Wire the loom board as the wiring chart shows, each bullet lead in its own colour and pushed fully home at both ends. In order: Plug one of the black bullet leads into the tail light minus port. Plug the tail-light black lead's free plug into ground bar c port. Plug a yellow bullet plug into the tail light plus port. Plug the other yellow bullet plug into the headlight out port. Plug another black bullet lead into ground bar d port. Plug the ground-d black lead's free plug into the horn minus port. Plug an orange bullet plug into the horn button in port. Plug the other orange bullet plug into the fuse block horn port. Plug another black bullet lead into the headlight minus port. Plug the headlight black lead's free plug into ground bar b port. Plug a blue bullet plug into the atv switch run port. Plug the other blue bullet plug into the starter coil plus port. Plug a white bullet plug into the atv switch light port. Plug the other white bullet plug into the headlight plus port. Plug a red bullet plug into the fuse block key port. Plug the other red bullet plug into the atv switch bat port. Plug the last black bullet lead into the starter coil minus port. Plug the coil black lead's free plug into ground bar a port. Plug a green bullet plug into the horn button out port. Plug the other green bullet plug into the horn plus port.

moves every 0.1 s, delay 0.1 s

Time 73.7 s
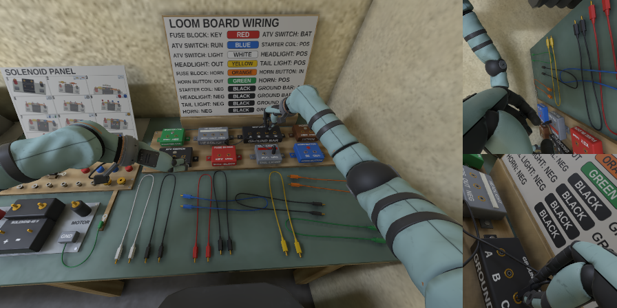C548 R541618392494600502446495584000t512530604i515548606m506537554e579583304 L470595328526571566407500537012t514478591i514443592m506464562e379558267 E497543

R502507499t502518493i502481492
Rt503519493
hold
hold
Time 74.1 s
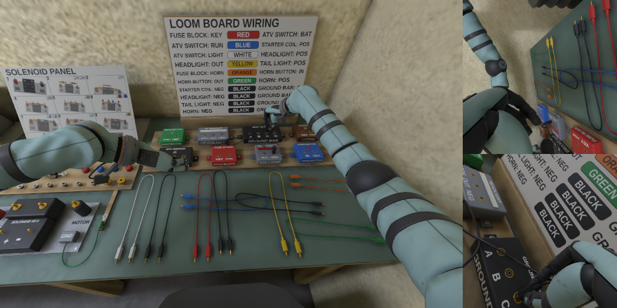C548 R541618393494600502446495584000t511530604i514548606m506538553e579583304 L470595328526571566407500537012t514478591i514443592m506464562e380558267 E497543

hold
R501507498t504522491i504478489 L501499500
R501508498i504477489
hold
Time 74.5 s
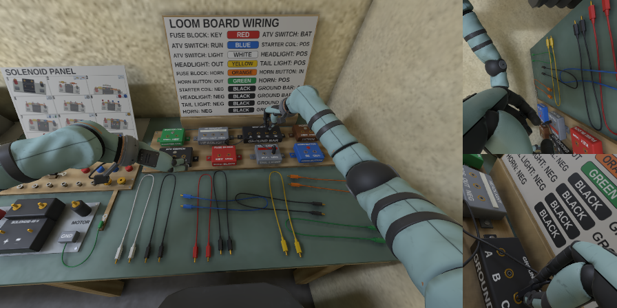C548 R541619393494600502446495584000t511530604i513547606m506538553e579583304 L470595328526571566407500537012t514478591i514443592m506464562e380558267 E497543

hold
hold
R502497499t504520492i504480491
R502489498t503518493i503482492
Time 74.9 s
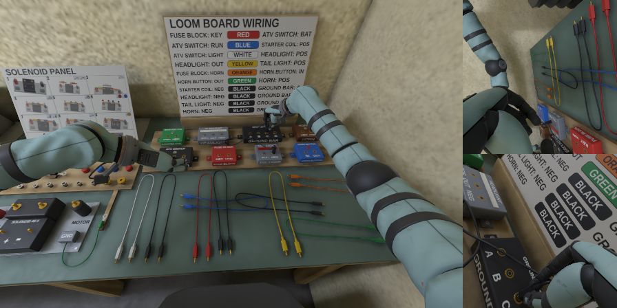C548 R541618393494600502446495584000t511530604i513547606m506538553e579583304 L470595328526571566407500537012t514478591i514443592m506464562e380558267 E497543

Rt503517494i503483493
R501497498
Rt504515495i500484494
Ri498486494
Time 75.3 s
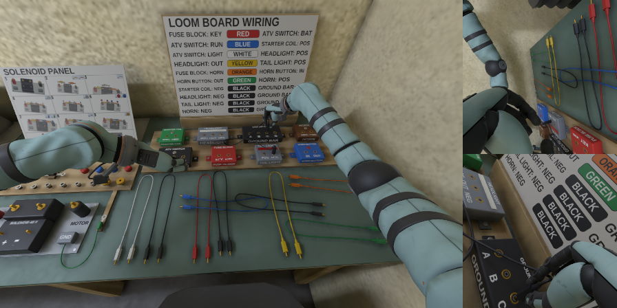C548 R541617392495600502446496584000t509531604i519546606m506538553e580582303 L470595328526571565407500537012t514478591i514443592m506464562e379558266 E497543

hold
hold
hold
Rt505513496
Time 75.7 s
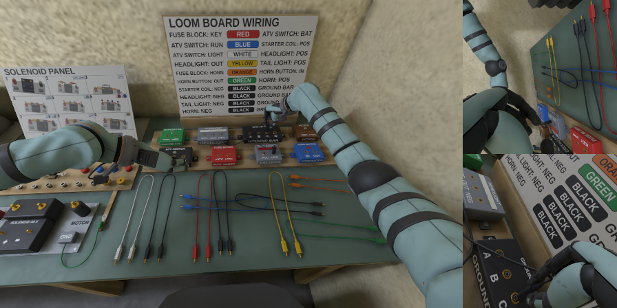C548 R541617392495600502446496584000t508531604i517547606m506538553e580582303 L470595328526571565407500537012t514478591i514443592m506464562e379558266 E497543

R500499499
R499499500
R498499501
R498501501
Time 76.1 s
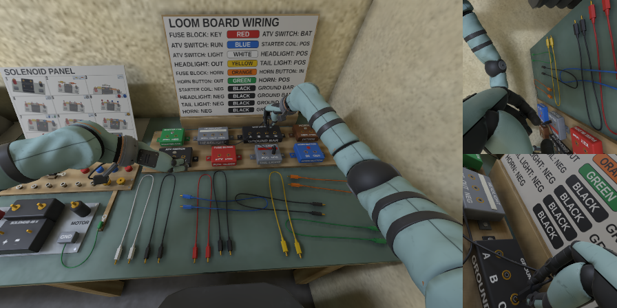C548 R541617392495600502446496584000t508530604i517547606m506538553e579582303 L470595328526571565407500537012t514478591i514443592m506464562e379558266 E497543

R499502500
R500503499
R501503498
R501501498
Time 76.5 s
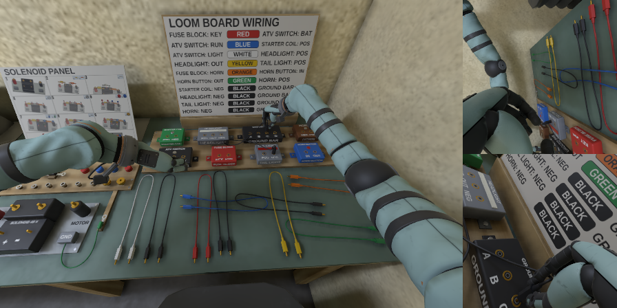C548 R540618393495600502446496584000t508530604i517547606m506538553e578582304 L470595328526571565407500537012t514478591i514443592m506464562e379558266 E497543

hold
hold
R501501498t506516495i500484493
R502502497t506518494i500482492
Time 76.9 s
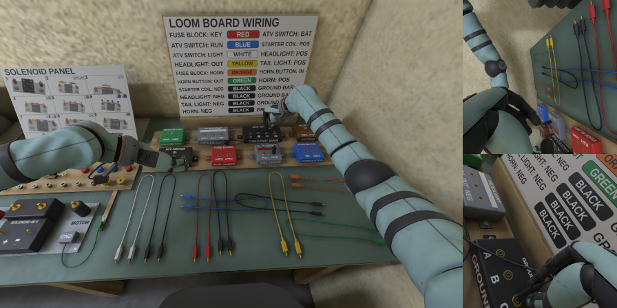C548 R540619393495600502446496584000t508530604i517547606m506538553e578582304 L470595328526571565407500537012t514478591i514443592m506464562e379558266 E497543

R503504497t507518493
R502506497i500481491
R501506498
hold
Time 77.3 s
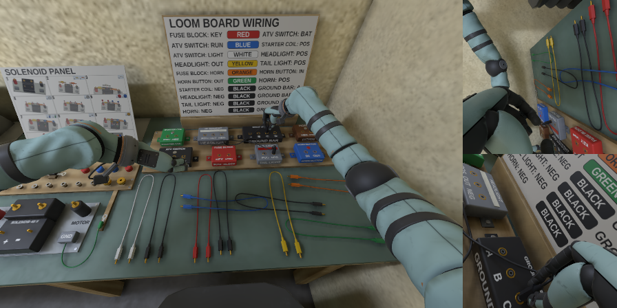C548 R541620392494600502446495584000t506531604i514547606m506538553e579583304 L470595328526571566407500537012t514478591i514443592m506464562e379558267 E497543

hold
hold
R501501499t508517495i503484493m500500501
R500498499t507508498i501493497m500498503
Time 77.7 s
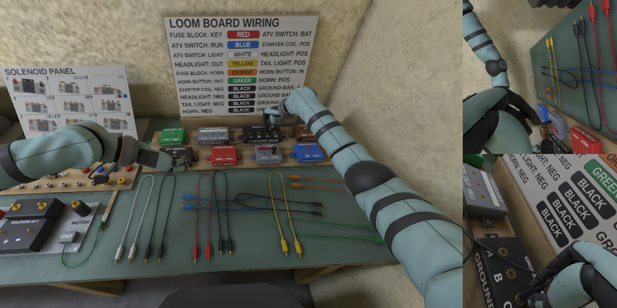C548 R541620393495600502446495584000t506530604i513547606m506538552e579583304 L470595328526571565407500537012t514478591i514443592m506464562e380558267 E497543

Rt507498500i500503499m500500505
R501499499500500499500t506495501i499507500m500499506
R501498499501500495500t506495500i499506499m500500505
R500497499501500491500t504496500i499505500m499500504
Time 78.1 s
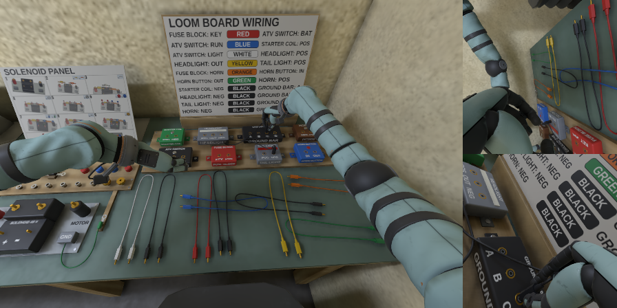C548 R540620392496600502446497584004t512527604i513551605m506537557e578583303 L470595328526571565407500537012t514478591i514443592m506464562e379558266 E497543

R500498499501501493500t501498500i499504500m499500504
Rt499500500m499500505
Rm500501505
Rm500501505
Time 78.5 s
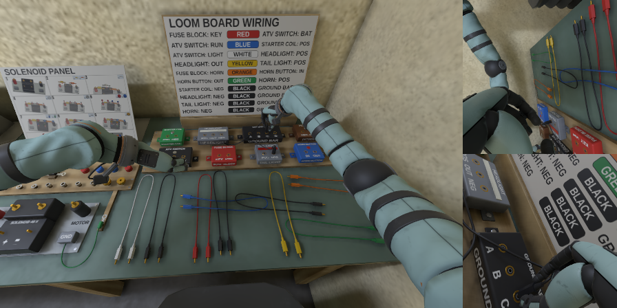C548 R541619393504600503446500584009t513525604i513555605m505536562e578582304 L470595328526571565407500537012t514478591i514443592m506464562e379558266 E497543

R501498499500498500500
R500498499500492500500i500499500
R499499499500486500500
R499499500500483500500i500498500m500500501
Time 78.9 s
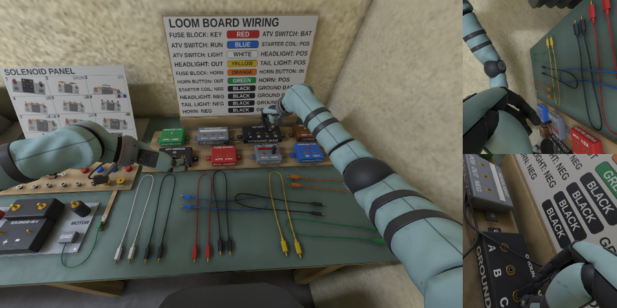C548 R540619393504600504439500580009t513525604i513556605m505537565e577582304 L470595328526571565407500537012t514478591i514443592m506464562e379558266 E497543

R500499500500484500500
R500498499500490500500i500498500
hold
Rm500500499
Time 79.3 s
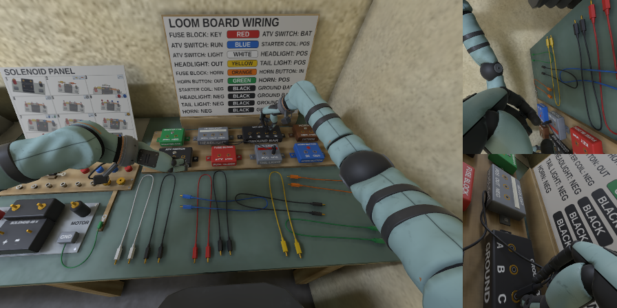C548 R540619393503600504426499567007t513525604i513554605m505536565e574578306 L470595328526571565407500537012t514478591i514443592m506464562e379558266 E497543

hold
R500499499500499500500t500502500i500497500m500501498
R500499499500492500500t500504500i500495500
R500498499500487499500t500504500
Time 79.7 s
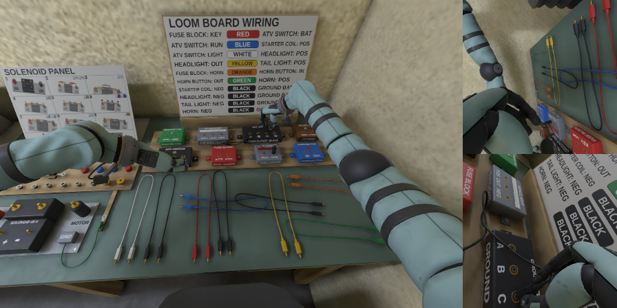C548 R540620393503600504424500565006t513526604i513552605m505536563e574578306 L470595328526571565407500537012t514478591i514443592m506464562e379558266 E497543

R500498499500491499500t500504500i501494500
R500498498500496500500t500499500
R500498497t500505498i501494498m500500499
Rt501511497i502489496m500500497
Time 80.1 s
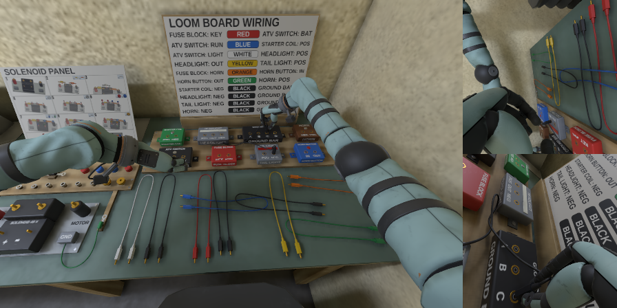C548 R540619393503600505417500556003t513527605i513549606m505537562e571573308 L470595328526571565407500537012t514478591i514443592m506464562e379558266 E497543

Rt501515496i502486495
Ri502487495m500500497
Rm500500497
hold
